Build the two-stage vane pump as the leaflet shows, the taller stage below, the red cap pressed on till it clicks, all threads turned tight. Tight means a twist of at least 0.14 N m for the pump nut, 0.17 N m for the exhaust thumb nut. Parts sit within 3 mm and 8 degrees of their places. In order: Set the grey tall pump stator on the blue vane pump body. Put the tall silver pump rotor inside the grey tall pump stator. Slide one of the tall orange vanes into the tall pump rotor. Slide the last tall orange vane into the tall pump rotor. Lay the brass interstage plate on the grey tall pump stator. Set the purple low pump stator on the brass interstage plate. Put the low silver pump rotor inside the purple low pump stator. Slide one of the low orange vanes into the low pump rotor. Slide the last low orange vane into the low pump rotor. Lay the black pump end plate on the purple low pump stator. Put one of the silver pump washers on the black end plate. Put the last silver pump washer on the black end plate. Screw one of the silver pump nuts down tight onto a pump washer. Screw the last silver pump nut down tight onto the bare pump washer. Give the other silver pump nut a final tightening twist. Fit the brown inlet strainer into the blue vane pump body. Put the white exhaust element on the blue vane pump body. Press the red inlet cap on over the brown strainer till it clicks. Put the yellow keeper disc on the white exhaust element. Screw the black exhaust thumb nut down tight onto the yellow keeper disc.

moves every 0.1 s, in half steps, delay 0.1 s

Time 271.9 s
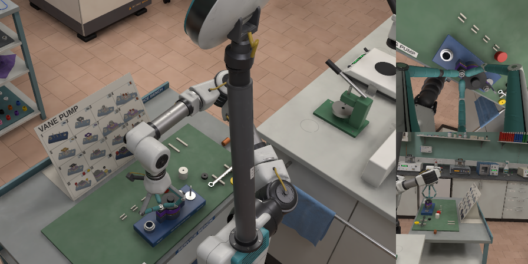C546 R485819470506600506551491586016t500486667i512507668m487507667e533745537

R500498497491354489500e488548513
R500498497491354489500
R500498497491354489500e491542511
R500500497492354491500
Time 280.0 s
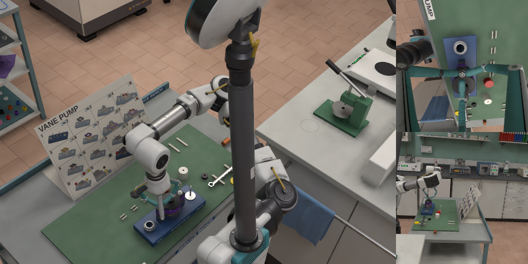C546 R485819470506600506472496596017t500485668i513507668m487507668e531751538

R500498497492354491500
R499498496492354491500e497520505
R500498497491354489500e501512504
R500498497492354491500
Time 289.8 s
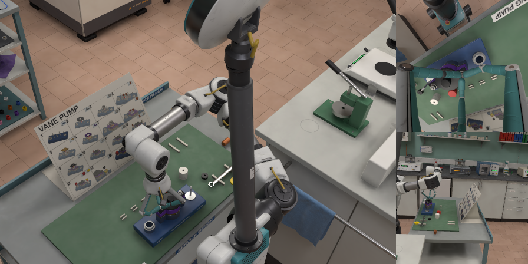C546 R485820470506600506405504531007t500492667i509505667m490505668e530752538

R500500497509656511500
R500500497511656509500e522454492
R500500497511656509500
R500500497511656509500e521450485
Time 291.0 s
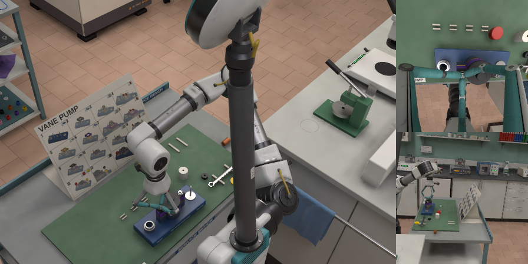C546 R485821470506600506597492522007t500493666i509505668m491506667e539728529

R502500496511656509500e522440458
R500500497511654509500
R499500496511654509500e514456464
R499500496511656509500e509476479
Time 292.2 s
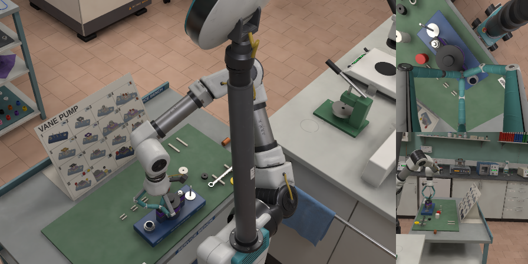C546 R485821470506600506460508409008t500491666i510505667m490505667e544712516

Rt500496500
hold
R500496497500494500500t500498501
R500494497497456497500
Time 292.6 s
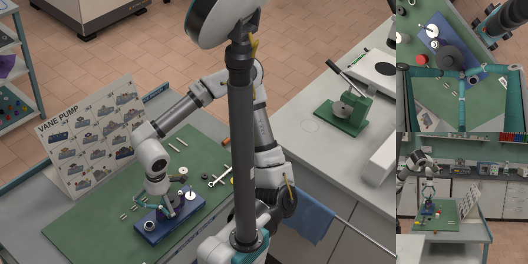C546 R485821470506600506460509409016t500487667i513507668m487507667e544712516

R500492497495412494500
R500492497491378492500
R499494498491362492500
R500496497492356491500e483560548
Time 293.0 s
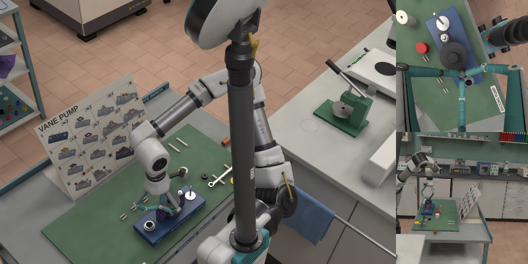C546 R485820470506600506496507400016t500486668i513507668m487507667e543716521

R500498497492354491500
R499498496492354491500
R500498497492354491500i500501500e485554534
R500498497492354491500
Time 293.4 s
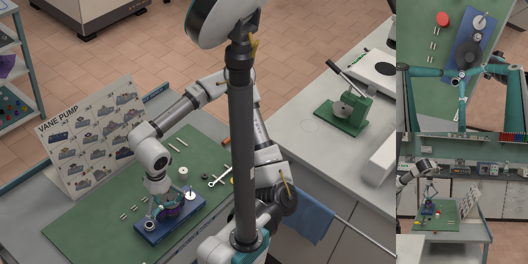C546 R485820470506600506570500428016t500486668i513507668m487507667e540726528

R500498497492354491500
R499498496492354491500e485554529
R500500497491354489500
R500498497491354489500e487552524
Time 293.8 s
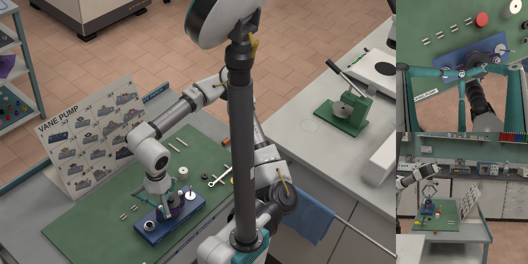C546 R485820470506600507599493512017t500486668i513508668m487507667e536736533

R500498497491354489500
R499498498491354492500
R500498497491354492500e490550519
R500498497492354491500
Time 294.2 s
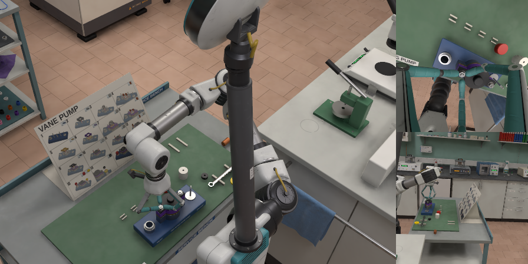C546 R485820470506600506567491574017t500486668i513508668m487507667e534743536

R500498497492354491500
R499500496492354491500e486546512
R500500497492354491500
R500498497492354491500
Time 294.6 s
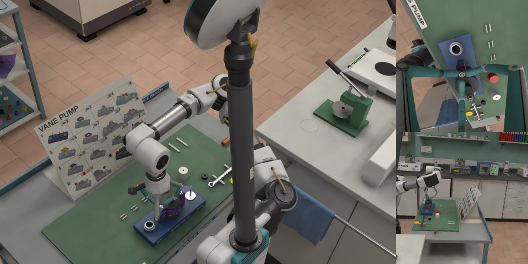C546 R485820470506600506492494599017t500486668i513508668m487507667e531750538

R500498497491354489500e491544511
R500498497491354489500
R500498497492354491500e497516503
R500498497492354491500e500510503
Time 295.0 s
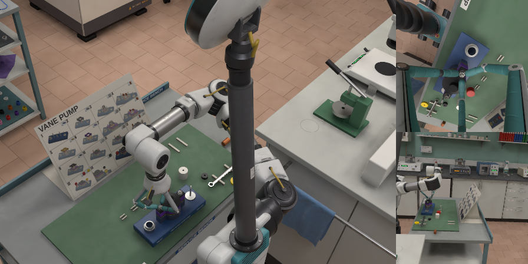C546 R485820470506600506422501562017t500486668i513508668m487507667e529757539

R500498497492360491500
R500498497494398492500
hold
R500498497499476498500
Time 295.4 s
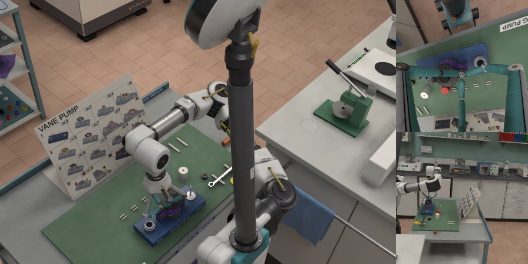C546 R485820470506600506401507492017t500486668i513508668m487507667e528759539

hold
hold
hold
hold
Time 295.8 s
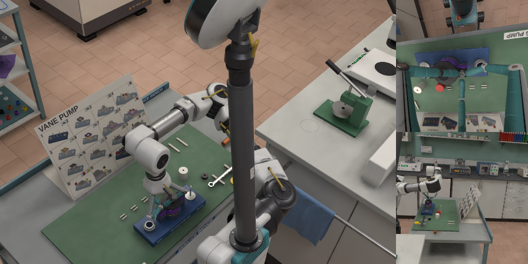C546 R485820470506600506402507481017t500486668i513508668m487507667e528760539

R500502497
R500506497t500503500i498498500m502499500
Rt500505500i496497500m504498500
Rt500505500i496497500
Rt500505500i495498500m504498500
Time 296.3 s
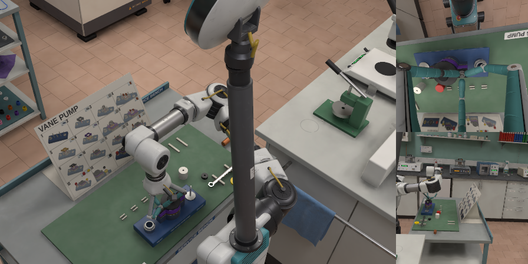C546 R485821470506600506402507481012t500489668i511506668m489506667e528760539

Rt500505500i499500500m504498500
R500500497t500505500m501500500
Rt500502498i497498498m503498498e508496503
Rt500503497i494496496m505496496
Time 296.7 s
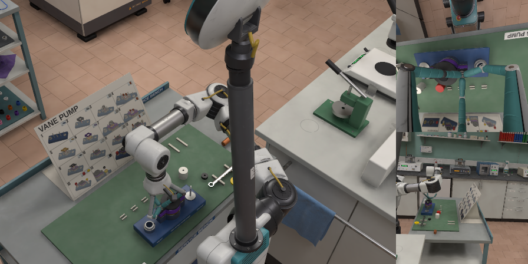C546 R485820470506600506402507481007t500493668i509506668m491506668e528760539

R499502496501508502500
R499500496503546503500i494497497
R500500497507590505500
R500500497508622506500e514470498
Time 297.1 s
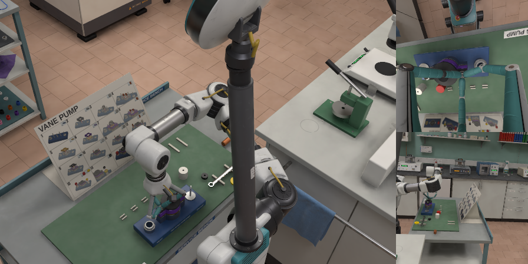C546 R485821470506600506401507488007t500492667i509505667m491505667e528759539

R500500497509638508500
R500500497509644511500
R500500497509648511500e520462496
R500500497509648511500
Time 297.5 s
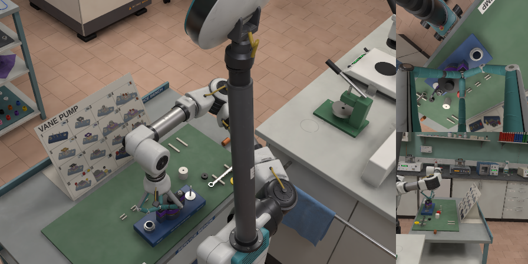C546 R485821470506600506416502555007t500492667i509505667m491506668e530754538

R500500497511648509500e520454493
R500500497511648509500
R500500497511646509500
R500500497509646511500e523454490
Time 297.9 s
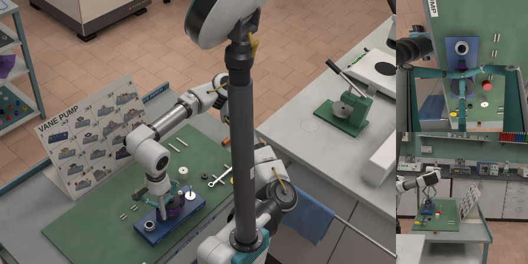C546 R485821470506600506484495598007t500493666i509505668m491506668e532746537

R500500497509646511500
R500500497508646509500
R500500497508646509500e521456485
R500500497508648509500
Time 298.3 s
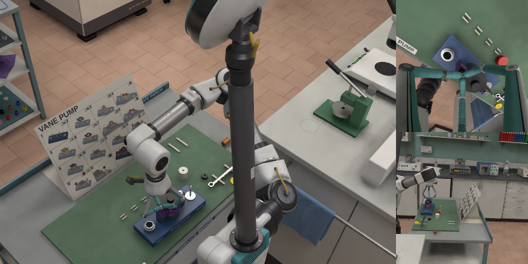C546 R485821470506600506561491579007t500493666i509506668m491506667e535739534

R500500497511648509500
R502500496511646509500e520448475
R500500497511646509500
R502500496511646509500
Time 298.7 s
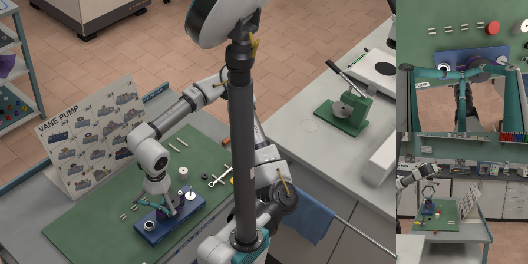C546 R485821470506600506599493509007t500493666i509505668m491506667e538731531

R500500497511646509500e520446467
R500500497508646509500
R500500497509646511500e520444459
R500500497509646511500
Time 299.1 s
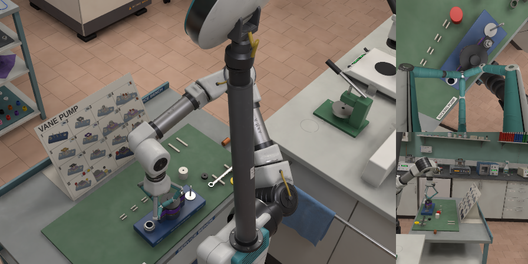C546 R485821470506600506575500434007t500492667i510505668m491506667e541722525

R500500497511648509500e512462468
R500500497509648508500
R500500497508640509500t500503499i495498497m504498498
R500500497505600506500t500501500i498499500m501499500
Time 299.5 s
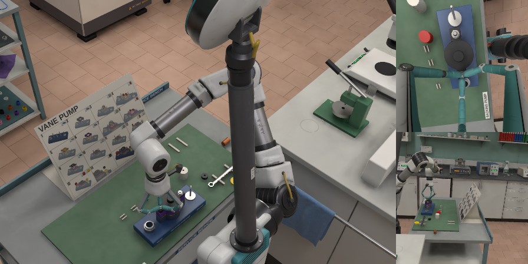C546 R485821470506600506503506400007t500492667i509505668m491505667e543714519

R500500497504556505500t500499500i500500501m499500500
R500500497501524502500t500499500i501501500m499501500
Rt500498500i502501500m498501500
Rt500497500i503502500m497502500
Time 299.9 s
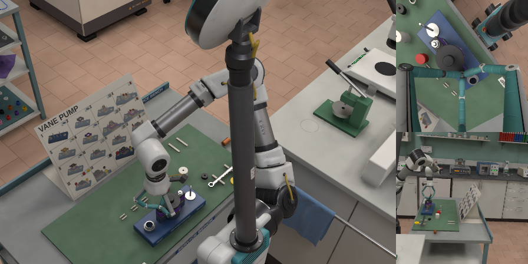C546 R485821470506600506460508409008t500491667i510505668m490506667e544710515

Rt500496500i503502500
Rt500496500m499501500
R500498497500492500500
R500494497497450497500
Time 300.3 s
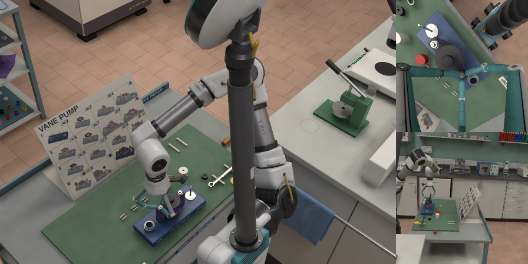C546 R485821470506600506459508409016t500487667i513507668m488507667e544710515

R500490497495404494500
R499492498492370491500
R499494498492354491500i499500499e483562554
R500496497492348491500
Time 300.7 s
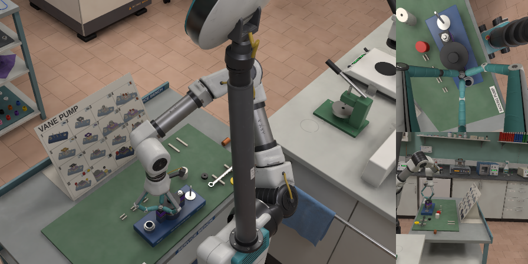C546 R485820470506600506499506400017t500486667i513507668m488507667e543715520

R500498497492346491500e484560546
R500498497491344489500
R499498498491344489500
R500498497491344489500e482562537
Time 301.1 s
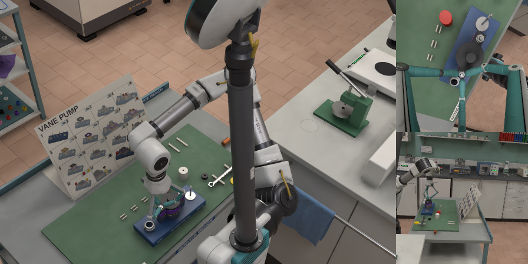C546 R485820470506600506575500433016t500486667i513507667m488508667e540725527

R500498497492352491500
R499498496495392494500
hold
R500498497499476498500
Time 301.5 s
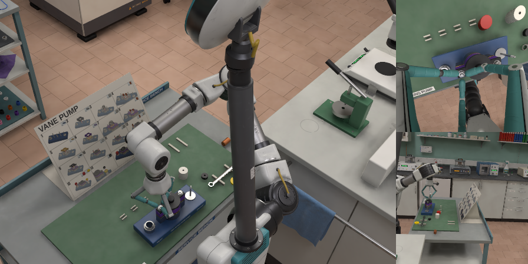C546 R485820470506600506599493508016t500486667i513507667m488508667e537734532

hold
hold
hold
hold
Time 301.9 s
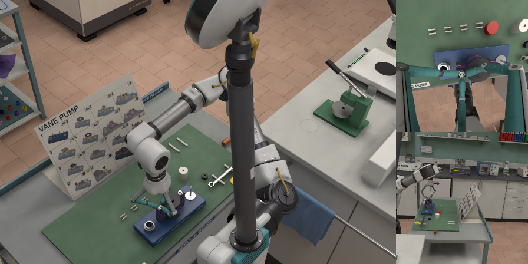C546 R485820470506600506598493518016t500486667i513507667m488508667e537735533

R500504497
R499508498t500502500i498499500m502499500
R499508498t500505500i496498500m504497500
Ri496498500
Rt500505500i496498500m504498500
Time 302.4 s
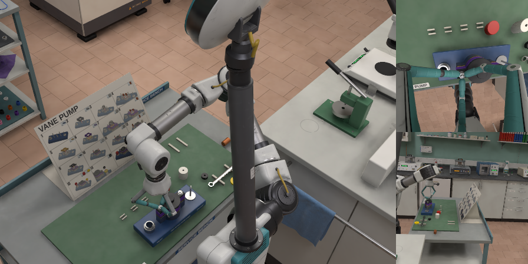C546 R485821470506600506598493518010t500489667i510506667m490506667e536736533

Rt500505500i500500501m499500500
Rt500503498i495497497m504497498
R502500499500504500500m505497497
R502500499501532502500t500503498i493495496m507496497e510488497
R500500497504566505500t500505498i492496496m508496497
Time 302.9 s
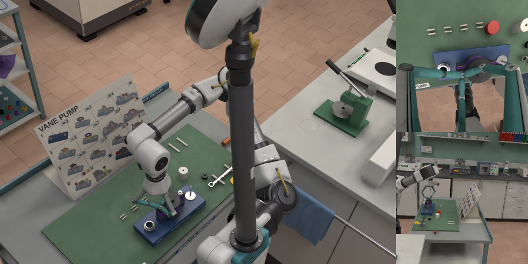C546 R485821470506600506598493517007t500492666i509505668m490505667e536736533

R500500497507592505500m509496496
R500500497507600505500t500506497i491495495
R500500497505588506500i490495494m510495495
R500500497504568505500t500507496i489494494m511494495e512474487
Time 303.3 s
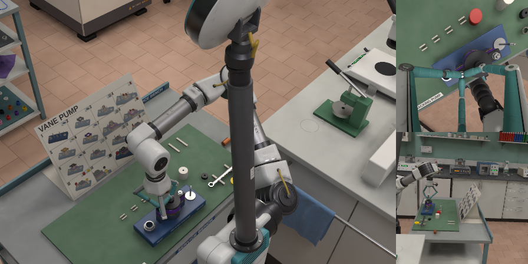C546 R485821470506600506595496470007t500492667i509505668m490505667e538731531

R500500497504554505500
R500500497504548502500t500509495i488494493m512494494
R499500498503546503500t500509494i487493492m513493493
R499500498503542503500t500507496i490495494m510495495
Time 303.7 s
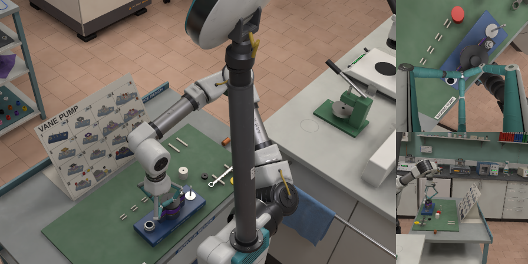C546 R485821470506600506581499442007t500492667i509505668m490505667e539727528

R499500498503530503500t500502499i496498499m504498499
Rt500499500i500500501m500500501
Rt500498500i501501500m499500500
Rt500497500i501501500m498501500
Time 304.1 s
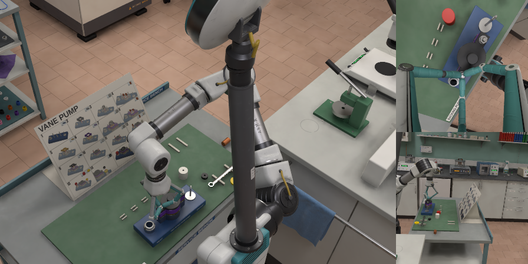C546 R485821470506600506571500429008t500492667i510505668m490506668e540725527

R500500497t500497500i502502500m497501500
Rt500497500i503502500m496501500
Rt500497500i502501500m498501500
R500498497500498500500m501500500
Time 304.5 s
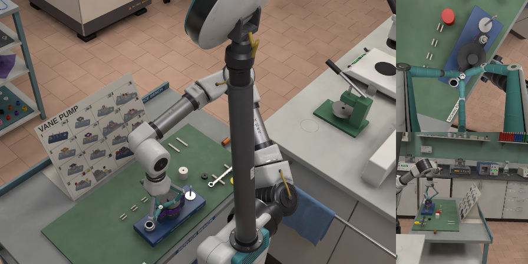C546 R485821470506600506571500429016t500488667i513507668m487507667e540725527

R500502497500492500500i500500499m501500500
R500504497499486498500t500502501i497499499m502499500
R500504497499486498500t500504501i495498500m504498500
Rt500504500
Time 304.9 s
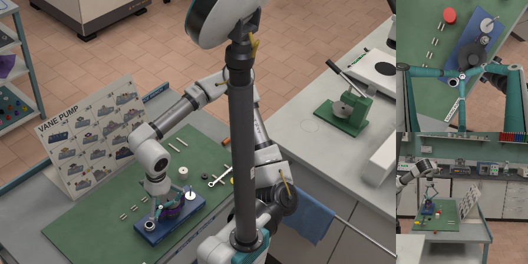C546 R485822470506600506574500432014t500488667i511507667m488507667e540725528

Rt500502500i500500499m504497500
Rt500506495i492495494m507496495
Rt500513491i484491489m515491490
Ri484491490m515491489
